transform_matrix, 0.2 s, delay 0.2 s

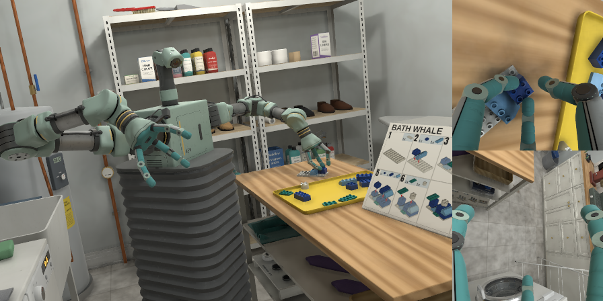R 339 -431 306, 78 1 -62, 29 -90 34, 142, tips 0 -82 147, 71 41 147, -71 41 147. L 436 478 46, 44 -3 -90, 90 -6 44, 29, tips 0 24 147, 20 -10 147, -19 -10 147. Base. Camera 943 -1197 501, -50 85 -19, 87 48 -13
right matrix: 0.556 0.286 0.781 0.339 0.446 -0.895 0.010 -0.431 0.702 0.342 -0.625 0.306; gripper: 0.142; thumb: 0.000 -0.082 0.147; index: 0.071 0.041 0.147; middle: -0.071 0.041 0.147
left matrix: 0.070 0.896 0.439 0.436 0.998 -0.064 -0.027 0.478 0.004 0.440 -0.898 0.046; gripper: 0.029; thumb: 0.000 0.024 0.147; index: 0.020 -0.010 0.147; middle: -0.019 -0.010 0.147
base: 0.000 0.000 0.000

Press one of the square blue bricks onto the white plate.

right matrix: 0.555 0.285 0.782 0.339 0.445 -0.895 0.011 -0.430 0.703 0.342 -0.624 0.307
left matrix: 0.070 0.896 0.439 0.437 0.998 -0.064 -0.027 0.478 0.004 0.439 -0.898 0.038; gripper: 0.014; index: 0.013 -0.010 0.145; middle: -0.012 -0.009 0.144
